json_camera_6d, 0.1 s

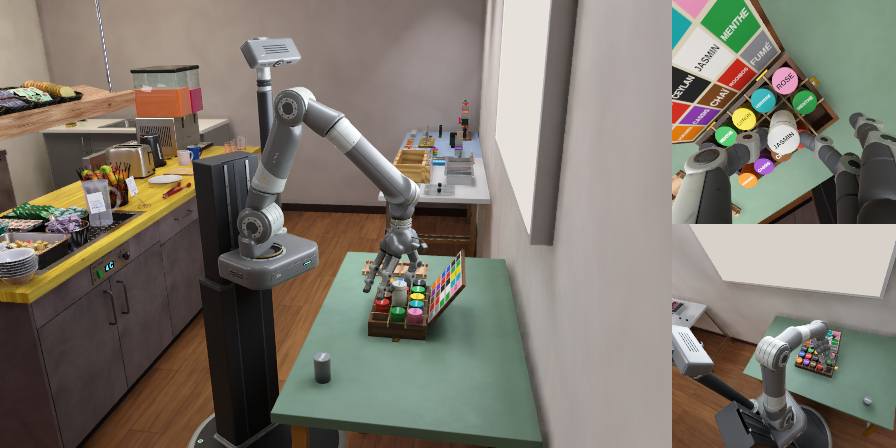R 189 174 1693, 1 95 32, -83 19 -52, 37, tips 0 -32 176, 30 94 177, 0 29 178, -30 98 175. Base. Camera 864, -3 -94 -33
{"arm": {"position": [0.189, 0.174, 1.693], "rotation": [0.554, 0.259, -0.791, -0.832, 0.185, -0.523], "gripper": 0.037, "thumb": [0.000, -0.032, 0.176], "index": [0.030, 0.094, 0.177], "middle": [0.000, 0.029, 0.178], "ring": [-0.030, 0.098, 0.175]}, "base": [0.000, 0.000, 0.000]}

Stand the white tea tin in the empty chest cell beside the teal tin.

{"arm": {"position": [0.188, 0.194, 1.700], "rotation": [0.555, 0.260, -0.790, -0.831, 0.185, -0.524], "gripper": 0.023, "thumb": [0.000, -0.022, 0.173], "index": [0.030, 0.094, 0.177], "middle": [0.000, 0.013, 0.174], "ring": [-0.030, 0.098, 0.176]}, "base": [0.000, 0.000, 0.000]}
